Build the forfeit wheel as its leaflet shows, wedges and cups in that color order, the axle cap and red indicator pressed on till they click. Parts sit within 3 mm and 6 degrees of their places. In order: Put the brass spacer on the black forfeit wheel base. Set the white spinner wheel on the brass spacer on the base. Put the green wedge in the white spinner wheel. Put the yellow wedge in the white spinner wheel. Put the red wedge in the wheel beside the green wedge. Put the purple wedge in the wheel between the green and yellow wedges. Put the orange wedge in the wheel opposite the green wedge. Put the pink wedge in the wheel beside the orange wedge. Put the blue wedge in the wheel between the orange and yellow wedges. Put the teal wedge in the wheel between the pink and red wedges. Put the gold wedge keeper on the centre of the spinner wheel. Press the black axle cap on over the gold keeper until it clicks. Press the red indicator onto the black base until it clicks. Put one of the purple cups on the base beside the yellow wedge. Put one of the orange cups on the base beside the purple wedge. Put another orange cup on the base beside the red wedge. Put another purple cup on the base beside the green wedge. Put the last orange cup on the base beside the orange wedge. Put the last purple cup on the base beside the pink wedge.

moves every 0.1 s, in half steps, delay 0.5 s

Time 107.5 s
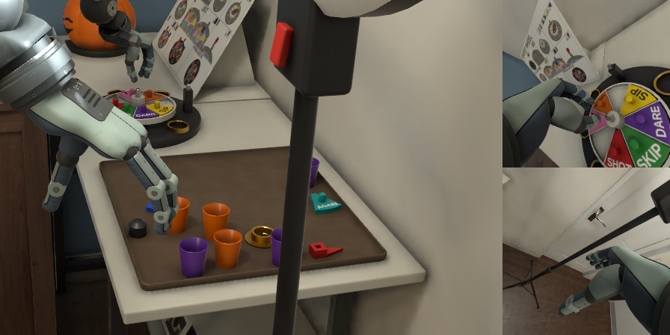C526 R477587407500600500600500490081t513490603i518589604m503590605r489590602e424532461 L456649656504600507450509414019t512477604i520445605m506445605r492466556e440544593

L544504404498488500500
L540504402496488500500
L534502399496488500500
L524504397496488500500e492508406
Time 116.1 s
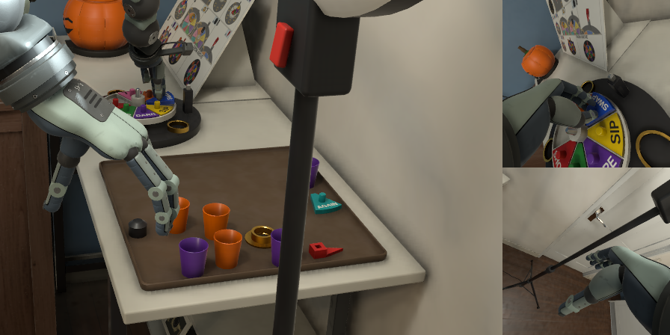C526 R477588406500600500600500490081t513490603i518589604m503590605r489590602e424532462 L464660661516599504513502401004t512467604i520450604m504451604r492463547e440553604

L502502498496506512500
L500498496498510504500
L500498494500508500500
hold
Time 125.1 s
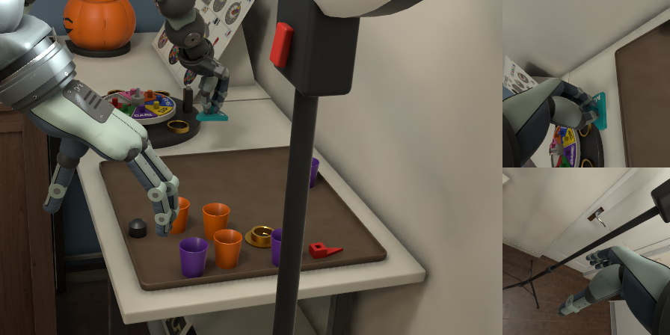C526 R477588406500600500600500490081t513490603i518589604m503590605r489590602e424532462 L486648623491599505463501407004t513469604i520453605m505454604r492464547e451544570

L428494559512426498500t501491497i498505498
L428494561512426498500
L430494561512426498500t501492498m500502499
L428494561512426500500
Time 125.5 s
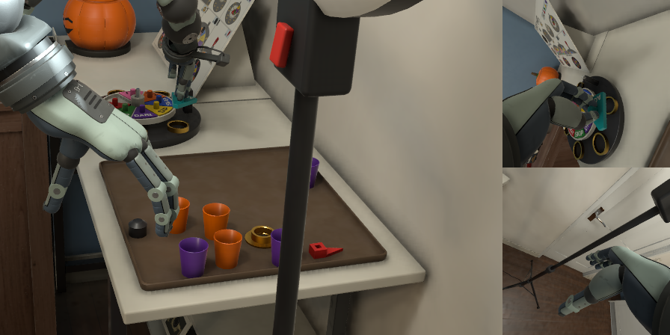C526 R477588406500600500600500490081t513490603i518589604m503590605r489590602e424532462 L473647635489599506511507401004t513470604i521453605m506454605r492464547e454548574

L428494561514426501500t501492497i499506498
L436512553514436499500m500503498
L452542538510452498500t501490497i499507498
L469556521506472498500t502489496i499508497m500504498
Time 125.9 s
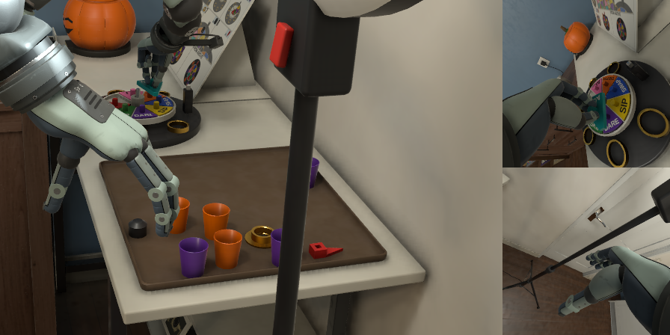C526 R477588406500600500600500490081t513490603i518589604m503590605r489590602e424532462 L458646648487599507561514422004t513470604i520452605m504454605r492464547e456554584

L486546507t502487496m500505498
L496528500500498500500t502486495i498509496
L498510496500500500500t502487495i498508497
hold
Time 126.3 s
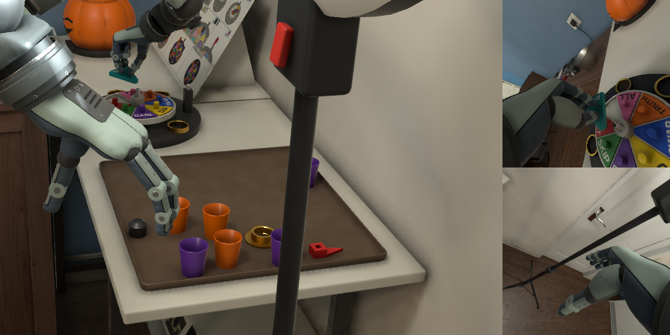C526 R477588406500600500600500490081t513490603i518589604m503590605r489590602e424532462 L445648660484598509591518463004t513470604i520452605m504454604r492464547e456564597

Lt502488496
hold
L500502500500498500500t501489496
L500506498502494502500t501490496
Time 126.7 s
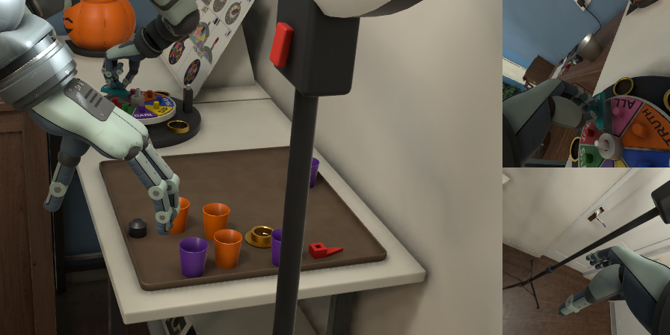C526 R477588406500600500600500490081t513490603i518589604m503590605r489590602e424532461 L443657662483598508594518471003t513469604i521453605m504454605r492464547e456570600

L500510496504494502500t501490497
L500512496m500504498
L500508496500498498500
L502504496498500496500
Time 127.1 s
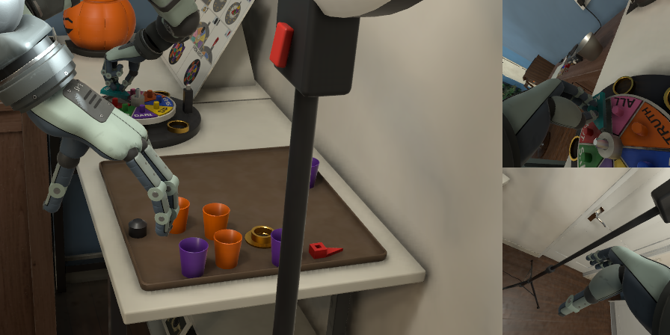C526 R477588406500600500600500490081t513490603i518589604m503590605r489590602e424532462 L442657662484598508594518471003t513469604i521453605m504454605r492464547e456570600

L504502496496500492500i498507497
L500502496494500490500t501491497i498506498
L496504498493500486500t501495498i498505498m501501499
L492506500493500482500
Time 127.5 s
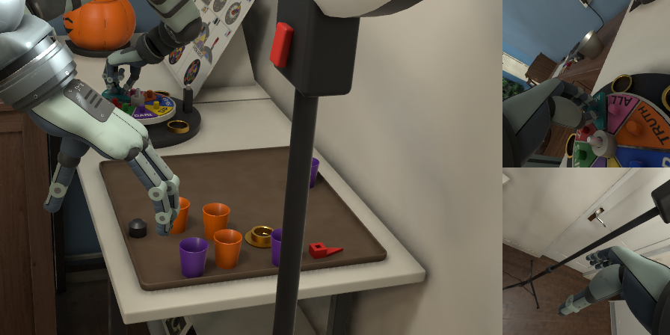C526 R477588406500600500600500490081t513490603i518589604m503590605r489590602e424532462 L443659662482598509595519474003t513469604i521453605m504454604r492464547e457573601

L492504500495500486500r500500501
L494500500496500494500t501493498m500503499
Lt501491498i498507498m500504499
Lt501490497r499500499
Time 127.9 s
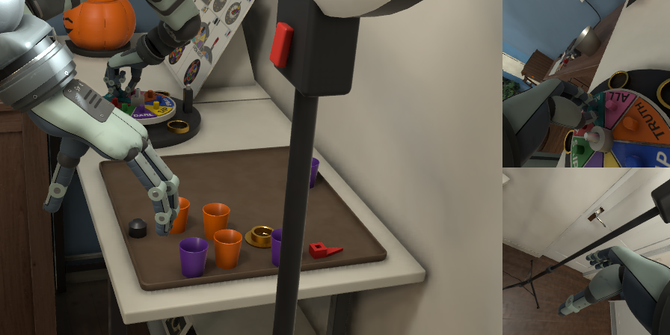C526 R477588406500600500600500490081t513490603i518589604m503590605r489590602e424532462 L444660662488599506596513474003t513469604i521453605m504454605r492464547e454570603

hold
L498500498t501495499i499504499m500502499
Lt500501500i500500499m500500499r501500501
Lm500499500r501500501
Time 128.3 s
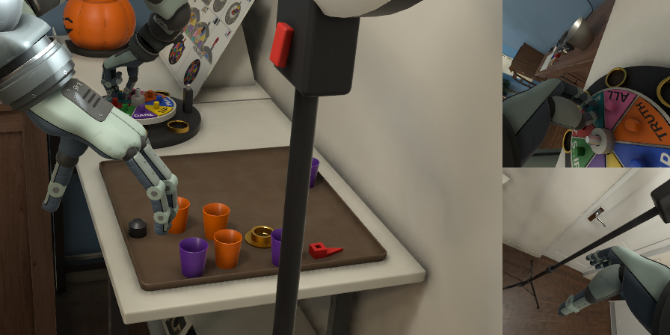C526 R477588406500600500600500490081t513490603i518589604m503590605r489590602e424532462 L443661662496600502596504474004t513470604i520453605m505454605r492464548e450567606

Lt500501500i500499500m500499500
Lt500501500i500499500m500498500
Lt500502500i500499500
Lt500505500i500496500m500495500
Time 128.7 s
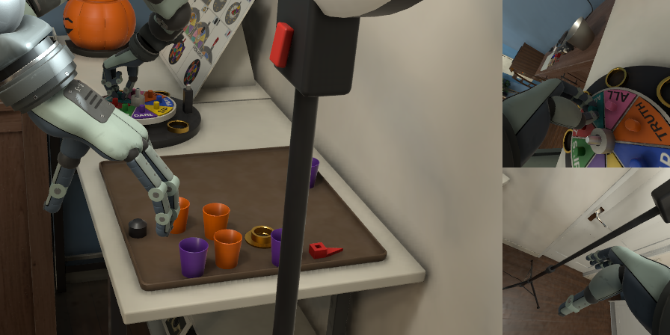C526 R477588406500600500600500490081t513490603i518589604m503590605r489590602e424532462 L443661662496600502596504474004t513470604i520452606m506454605r491464547e450568606

Lt500506500i500496500
Lt500506500m500497500
Lt500506500i500499500
L498492500
L498480500
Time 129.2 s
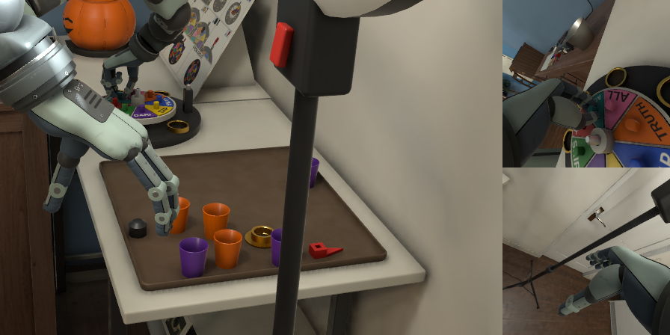C526 R477588406500600500600500490081t513490603i518589604m503590605r489590602e424532462 L443661662496600502596504474008t513471604i520450606m506451605r492464548e450568606

L502458492500504500500t500500501i500499500m500499500r500501502
L509436480500510500500t500497501r500501504
L524438459500520500500r500502505
L539460433498534500500r500501505
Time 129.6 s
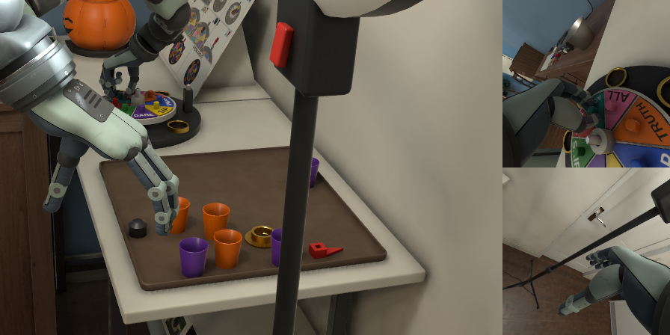C526 R477588406500600500600500490081t513490603i518589604m503590605r489590602e424532462 L443661662496600502596504474017t513477604i520447606m506448605r492464548e450567606

L549484418498546500500t500503500i500496500m500495501
L552496412498550500500t500507500i500493500m500492501r500500502
L554502412496548500500t500510500i500490500m500489501
L552504412496548500500t500512500i500489500m500488500r500500501
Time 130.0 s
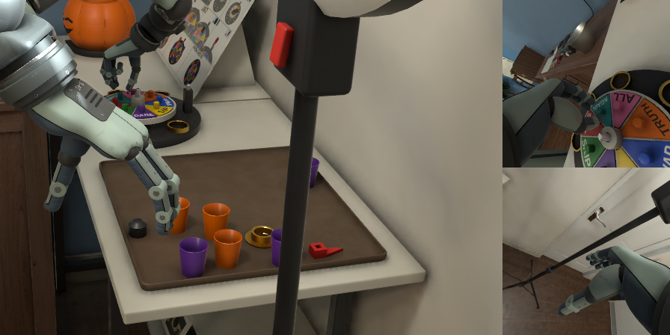C526 R477588407500600500600500490081t513490603i518589604m503590605r489590602e424532461 L445652660496600502595504469018t513477605i520446606m506447605r492465550e449558600

L552504412498548498500t500510500i500490500m500490500
L554504410498550498500
L554504410498550500500
L552504410498548500500
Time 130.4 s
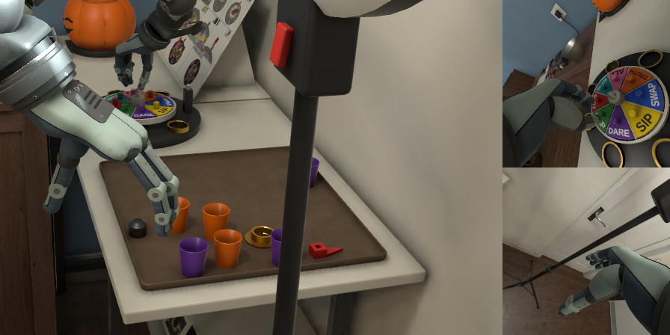C526 R477588406500600500600500490081t513490603i518589604m503590605r489590602e424532462 L457649640497600502577504436029t513481605i520440606m506440606r492466555e451549586

L552504412496548500500
L554504412496548498500
L554504412498550498500
L552506412498550500500
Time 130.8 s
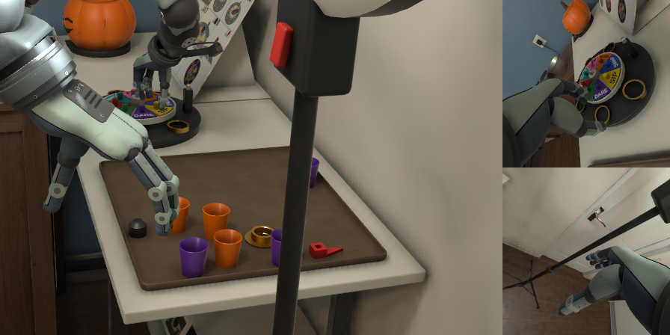C526 R477588406500600500600500490081t513490603i518589604m503590605r489590602e424532462 L468650621498600502549503413048t513491605i520430606m506430606r492466555e452546573

L554506412498548500500
L553504414498548498500
L553504414498548498500
L551504414498550498500
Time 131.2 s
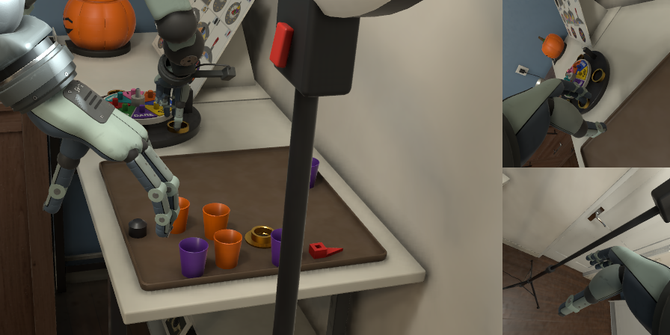C526 R477588406500600500600500490081t513490603i518589604m503590605r489590602e424532462 L478651604499600501519502402048t513491605i520430606m506430606r492466555e453544560

L552504412498550498500
L551504414498548498500
L553504414498548498500
L553506414498550500500
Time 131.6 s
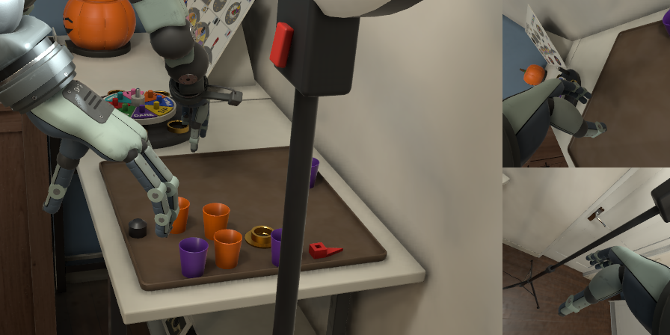C526 R477588406500600500600500490081t513490603i518589604m503590605r489590602e424532462 L490652586499600501483501401048t513491605i520430606m506430606r492466555e453545549

L553506414498550498500e510514490
L553506414498550498500e514516493
L547516424500544498500e522524497
L536536441500534498500e534538503
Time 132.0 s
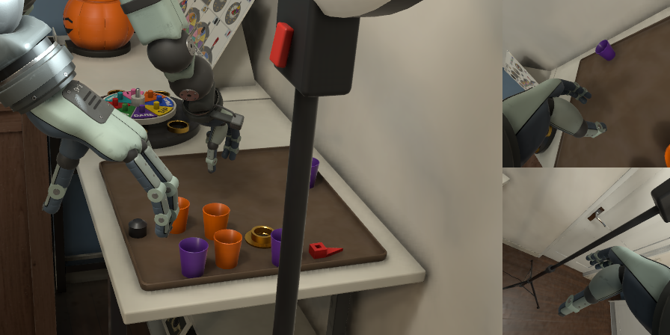C526 R477588406500600500600500490081t513490603i518589604m503590605r489590602e424532462 L501653567500600501449501414048t513491605i520430606m506430606r492466555e452547541

L521548465498520498500e536544503
L509542484498510500500e526536497
L500526496e514524497
Le508512498
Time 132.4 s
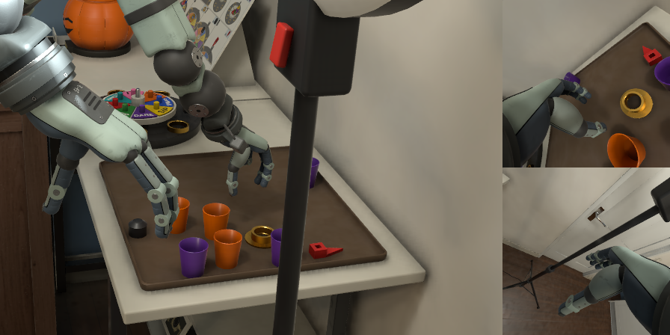C526 R477588406500600501600500490081t513490603i518589604m503590605r489590602e424531462 L514656546501600501420501441048t513491605i520430606m506430606r492466555e455550538

hold
L498498502
hold
hold
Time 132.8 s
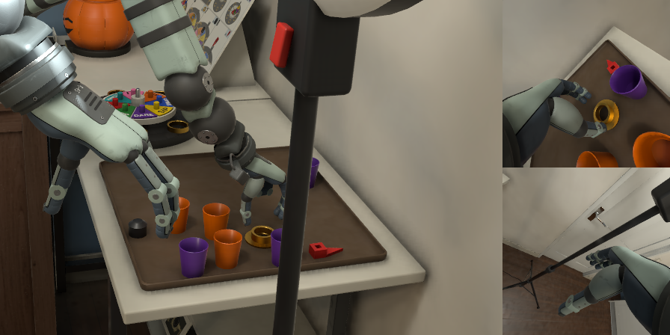C526 R477588406500600501600500490081t513490603i518589604m503590605r489590602e424532462 L517664541500600500414500449049t513491605i520430606m506430606r492466555e460557538

hold
L498498504
hold
hold
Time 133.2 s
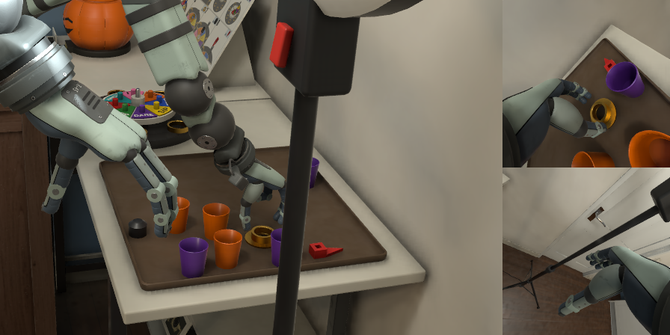C526 R477588406500600501600500490081t513490603i518589604m503590605r489590602e424531462 L517665541501600500414500449049t513491605i520430606m506430606r492466555e461557538

hold
L500506502
L500512502
L498516502500500498500
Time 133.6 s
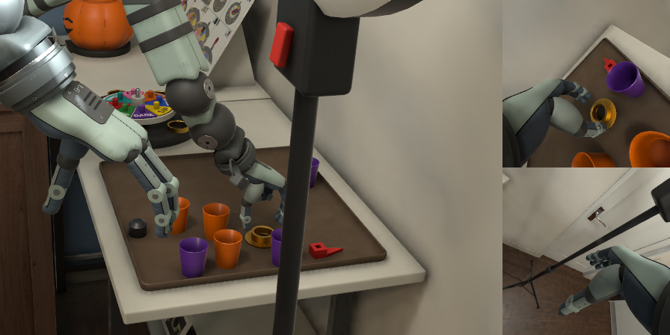C526 R477588406500600501600500490081t513490603i518589604m503590605r489590602e424531462 L517664541501600500414500449049t513491605i520430606m506430606r492466555e461557538

L498518502t500497500i500501500m500503500
L498518504t500494500i500504500m500506500
L500514504
L498508502t500495500i500504500m500506500
Lt500496500i500505500m500506500
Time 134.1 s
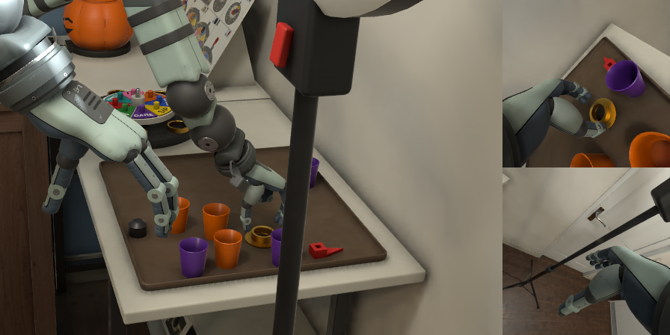C526 R477588406500600501600500490081t513490603i518589604m503590605r489590602e424531462 L517667541501600500414501449049t513491605i520430606m506430606r492466555e462559538

Lt500500499i500506500m500506500
Li500506500m500506500
Li500506499m500501499
Li500507499
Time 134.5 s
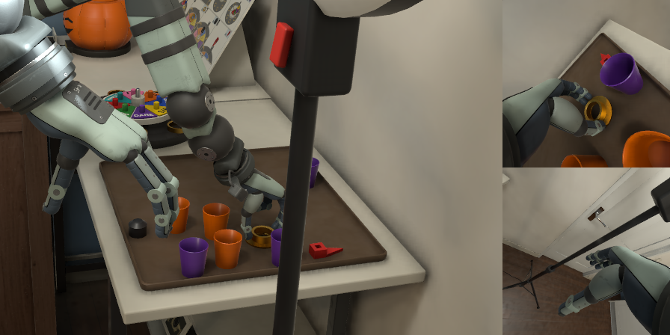C526 R477588406500600501600500490081t513490603i518589604m503590605r489590602e424531462 L517670542501600500414501449039t513486605i520433606m506435606r492466555e463562538

hold
Lt500495500i499501500m500504499
Lt500489499i499502499m499506499r500500498
Lt501484498i499505499m499508498
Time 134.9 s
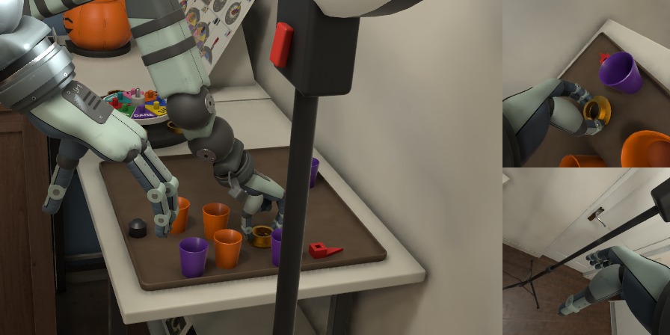C526 R477588406500600501600500490081t513490603i518589604m503590605r489590602e424531462 L517670542502600500414501449034t513487604i520439606m506440606r492466555e463562538

L500496502t501486498r500500497
L500486502i499507499m500507498
L498470504r500500498
L489450518r500500498
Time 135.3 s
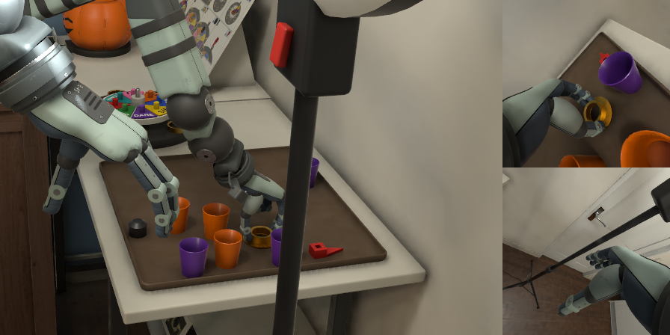C526 R477588406500600501600500490081t513490603i518589604m503590605r489590602e424531462 L517670542501600500414501449033t513487604i520442605m506441605r492466555e463562538

L479438535500498500500
L467448563r500500498
L459470584500496500500
L454484596500496500500r500500498
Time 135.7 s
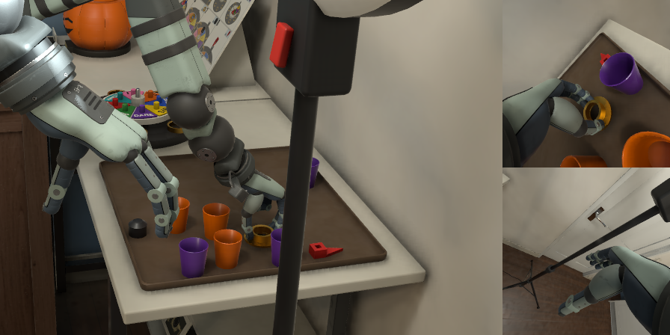C526 R477588406500600501600500490081t513490603i518589604m503590605r489590602e424531462 L518668542501600500414501449031t513486604i520442605m505442605r492466552e462559538

L454488596500496500500
L452488596500496502500
L452486596500496502500r500499499
L452486594500496500500
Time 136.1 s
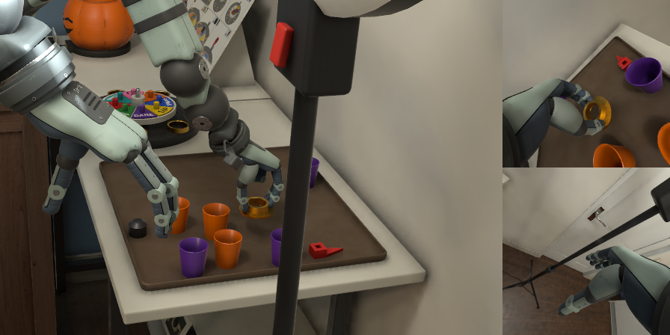C526 R477588406500600501600500490081t513490603i518589604m503590605r489590602e424531462 L513658551502600500415501448031t513486604i520442606m505442605r492466550e456549546

L450486594500496500500
L450488594500496500500
L450486594500496500500t500486498r499499499
L450486594500496500500
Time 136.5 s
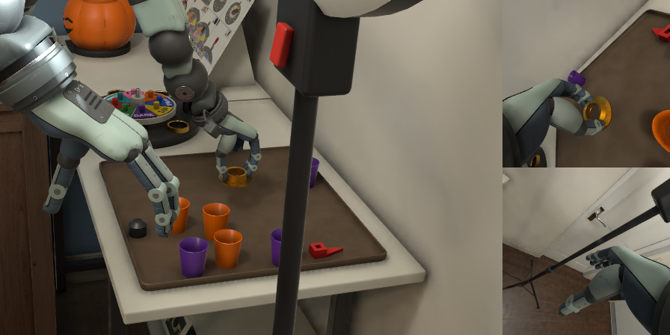C526 R477588406500600501600500490081t513490603i518589604m503590605r489590602e424531462 L503655572501600500416501445031t513486604i520442606m505442605r492466549e452543561

L448486592500496500500
L446486590500496500500e444494556
L444486588502496500500e459492526
L442486588502496500500e478492505
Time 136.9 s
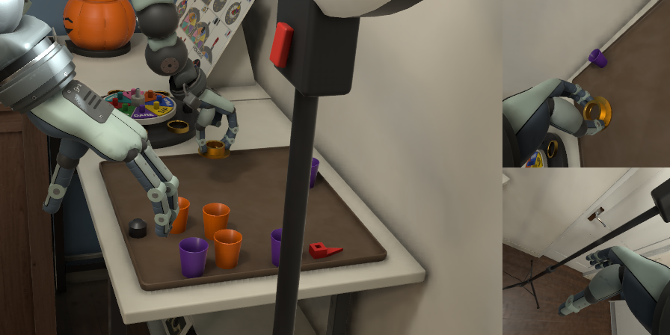C526 R477588406500600501600500490081t513490603i518589604m503590605r489590602e424531462 L493652592501600500418501443031t513486604i520442606m505442605r492465548e444540578

L442484588500496500500e492496498
L442482588500494500500e502500500
L440482588e510506504
L438484588500496500500e516514511
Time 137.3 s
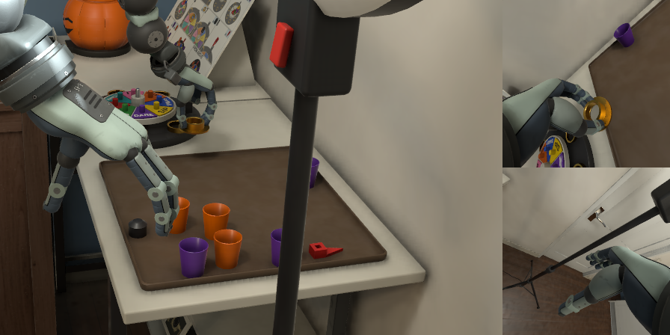C526 R477588406500600500600500490081t513490603i518589604m503590605r489590602e424532462 L483650612501600500420501440031t512486605i520442606m505442605r491464547e433538591

L436486588500496500500e521524519
L438486588500494500500e525532527
L441494582e514534541
L453524562e500540554
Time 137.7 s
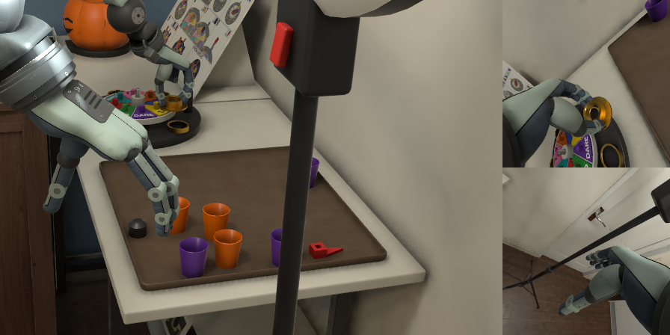C526 R477588406500600500600500490081t513490603i518589604m503590605r489590602e424532462 L469646633501600500422501438031t512486605i520442606m505442605r491464547e432538591

L466552541502498498500
L483554519
L494538504
L498518496
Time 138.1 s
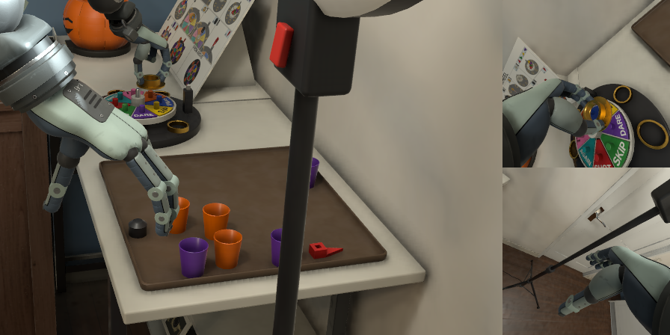C526 R477588406500600500600500490081t513490603i518589604m503590605r489590602e424532462 L457644652501600500424500435031t512486605i520442606m505442605r491464547e436544597

hold
hold
hold
hold
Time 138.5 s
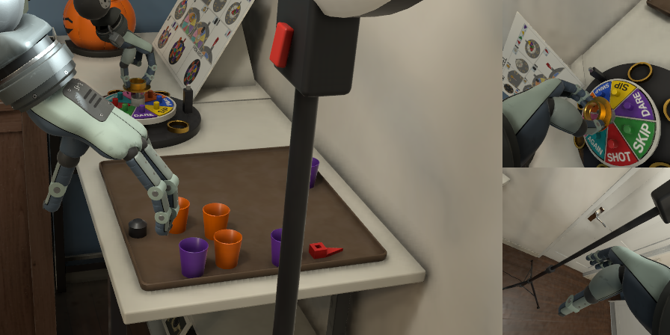C526 R477587407500600500600500490081t513490603i518589604m503590605r489590602e424532461 L453654658501600500424501435031t512486605i520442606m505442605r491464547e435551606

hold
hold
L498496496
hold
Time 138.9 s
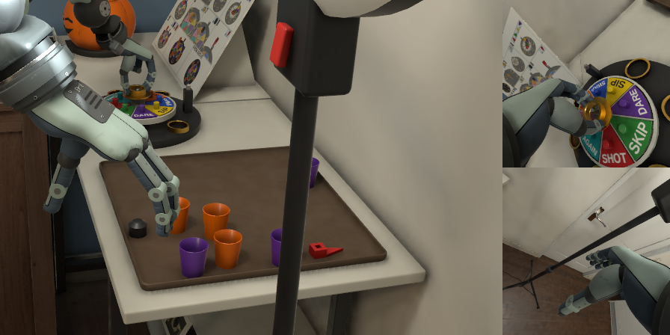C526 R477588406500600500600500490081t513490603i518589604m503590605r489590602e424532461 L453655657501600500424501435031t512486605i520442606m505442605r491464547e435552607

hold
L498498498
hold
L502500500494500506500
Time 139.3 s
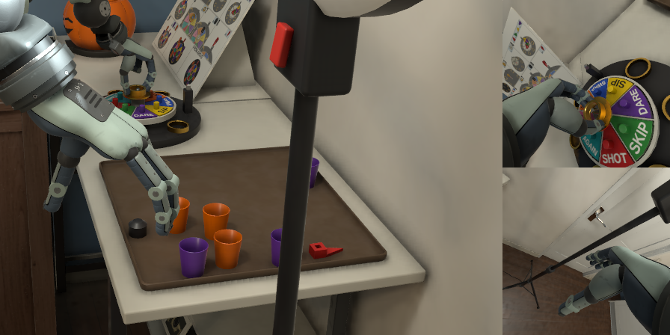C526 R477588406500600500600500490081t513490603i518589604m503590605r489590602e424532461 L453655657501600500424501435031t512486605i520442606m505442605r491464547e435552607

L508504506483500517500
L510506508483500519500
L506506504
L498504498498500502500
L494500496
L492498496502500498500
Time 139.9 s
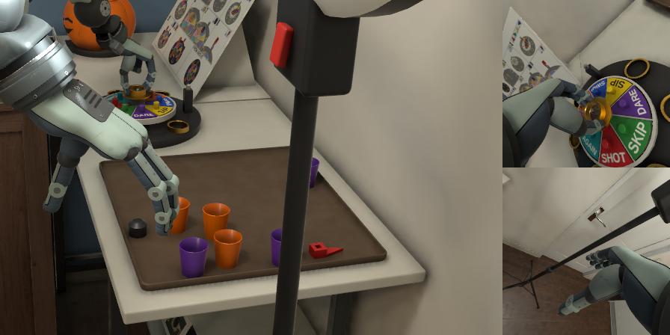C526 R477588406500600500600500490081t513490603i518589604m503590605r489590602e424532461 L454655658496600495424493435031t512486605i520442606m505442605r491464547e436552606

L494500496504500496500
L496504496506500494500
L496508496508500490500
L496508496508500488500
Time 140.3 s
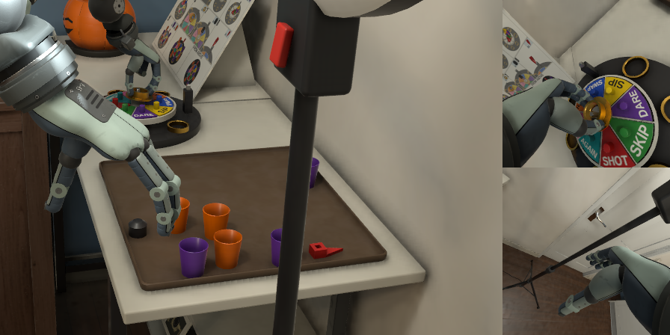C526 R477588406500600500600500490081t513490603i518589604m503590605r489590602e424532462 L454657658491599491425487435031t512486605i520442606m505442605r491464547e438554606

L496508496508500490500
L496508498506500492500
L498508498
L498506498
